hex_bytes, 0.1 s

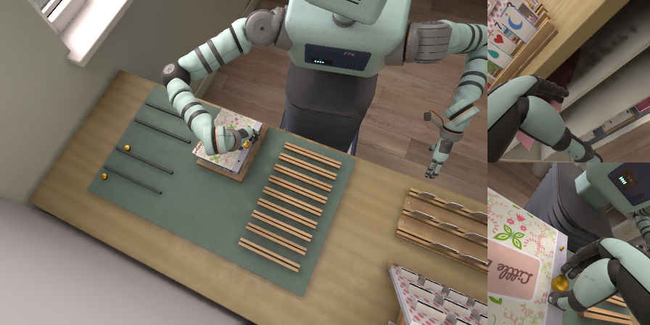R -93 977 463, 0 100 0, 77 0 64, 30, tips 13 18 105, 17 60 106, 3 61 105. L 523 1111 426, 0 100 1, 27 -1 96, 81, tips 13 10 103, 18 -89 104, 3 -90 105. Base. Camera 1832, -10 92 37, 99 10 0

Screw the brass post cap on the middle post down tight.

8008008008008008009EF800800800800800800800800800800800800800800800000800800800800800800800800800800800800
